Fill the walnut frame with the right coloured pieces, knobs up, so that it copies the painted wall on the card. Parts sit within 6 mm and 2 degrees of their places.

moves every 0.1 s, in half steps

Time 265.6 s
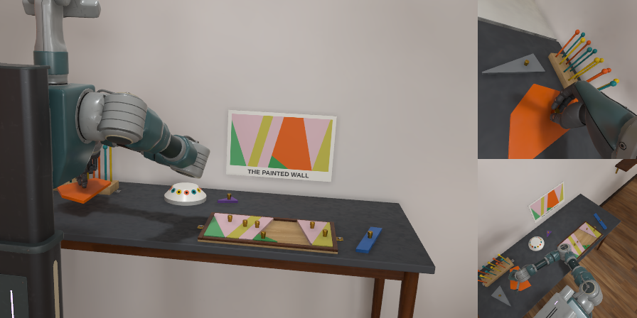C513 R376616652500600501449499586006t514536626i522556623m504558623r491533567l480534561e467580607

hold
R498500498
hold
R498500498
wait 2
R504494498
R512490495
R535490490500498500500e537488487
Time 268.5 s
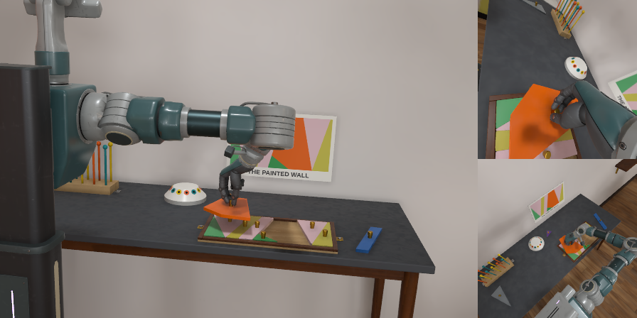C513 R502615618503600493432507573006t514536626i522556623m504558623r491533567l480534561e520541528

R620498466498492498500
R620498466498492498500
R616498468498494498500
R606498471498494498500
R588500474498494498500
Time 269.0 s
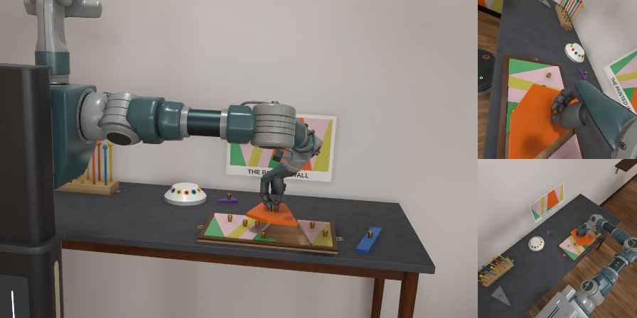C513 R532615609503600492428508568006t514536626i522556623m504558623r491533567l480534561e519540527

R561508482
R535516488
R514520493
R504518496
R498510498500498498500
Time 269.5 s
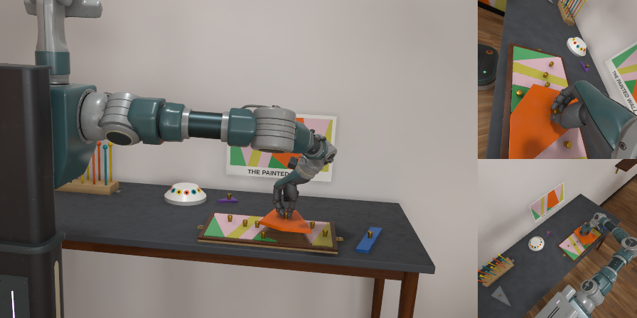C513 R540619607504600491427509568006t514536626i522556623m504558623r491533567l480534561e520543530

hold
R496498500500500498500
hold
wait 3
R498496498
R498494498
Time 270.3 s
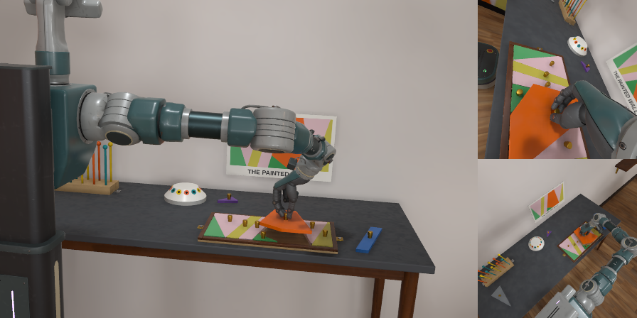C513 R540620607505599491427510567006t514536626i522556623m504558623r491533567l480534561e520543531

hold
hold
hold
R498508498500502500500
R498518498
R496520498498502500500
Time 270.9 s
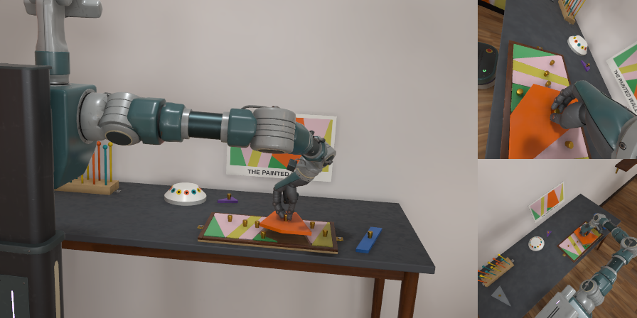C513 R540621607505599491427510568006t514536626i522556623m504558623r491533567l480534561e520543531

R496516498
R498516498
R498516500
R498512504
R500504506502500500500
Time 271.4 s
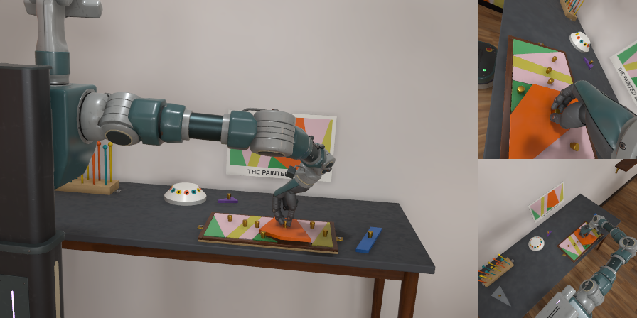C513 R540626608505599490428510568006t514536626i522556623m504558623r491533567l480534561e520545533

R500502502506500500500
R498504498508500499500
R498504496508500499500
R498504496508500499500
R498504496
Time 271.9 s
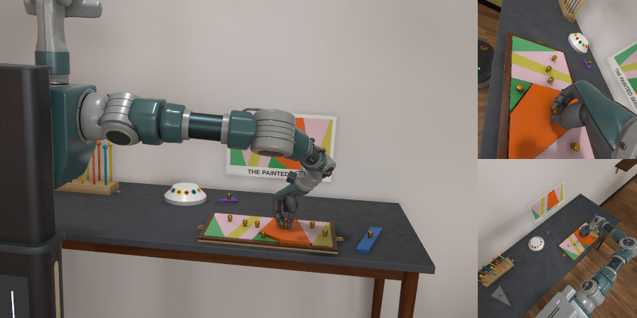C513 R540628608505600496428506569006t514536626i522556623m504558622r491533567l480534561e520545532

R496504496
hold
hold
hold
Rt504495500i499503500m500503500
Rt507497500m501503500
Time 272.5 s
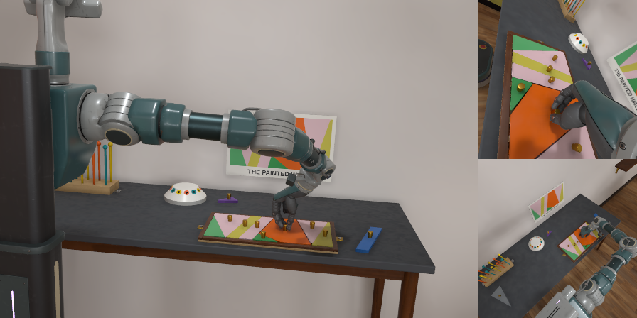C513 R540629608505600496428506569007t514535626i522556623m504558622r491533567l480534561e520545531

Rt509496499i499503500m501503500
Rt502495500i499503500m501503500
Rt496493500i500503500m500504500
R498500498t494493500i501505501m499506502
Rt496497499i501507502m499503502
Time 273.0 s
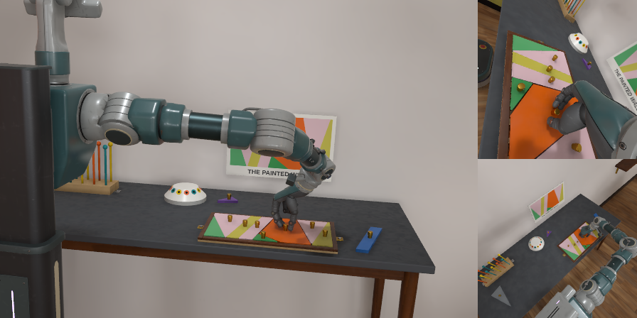C513 R540629608505600497428506569024t516526625i521563623m504566624r491533567l480534561e520545531

Ri500504501
R498498498i500502501m500500501
Ri500501501
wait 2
R498488498
R496476498
R490450495
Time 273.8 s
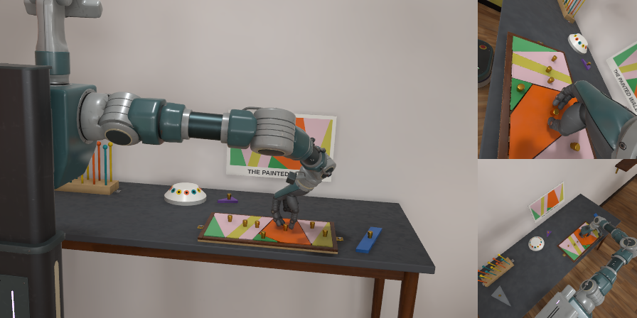C513 R540626608505600497428506569026t516526624i521567625m504566625r491533567l480534561e520544531

R479426489
R456410479
R432406467
R411408458
R401416455500500500500
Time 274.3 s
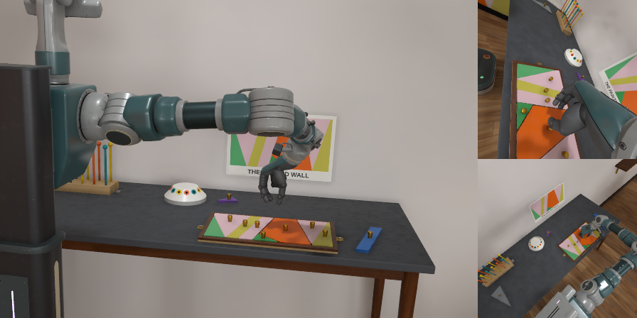C513 R529607603505600497428506569026t516526624i521567625m504566625r491533567l480534561e516529517

R407442458
R423468465
R452488477
R475496490
R490500497
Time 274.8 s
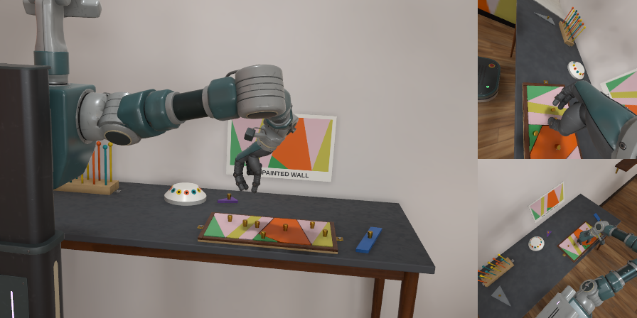C513 R510596594505600497428506569026t516526624i521567625m504566625r491533567l480534561e511520506

hold
hold
hold
hold
R498500500
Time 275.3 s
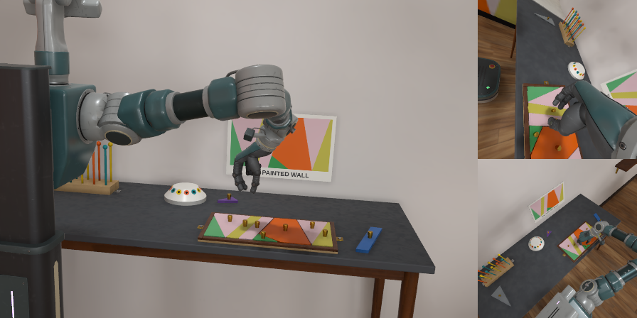C513 R510596594505600497428506569026t516526624i521567625m504566625r491533567l480534561e511520506

hold
hold
R498500500
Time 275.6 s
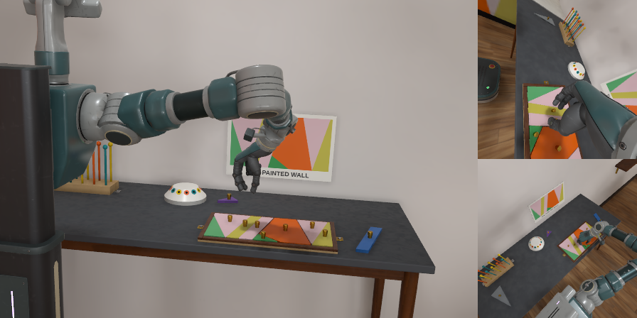C513 R510596594505600497428506569026t516526624i521567625m504566625r491533567l480534561e511520506

hold
hold
hold
hold
hold
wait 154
done
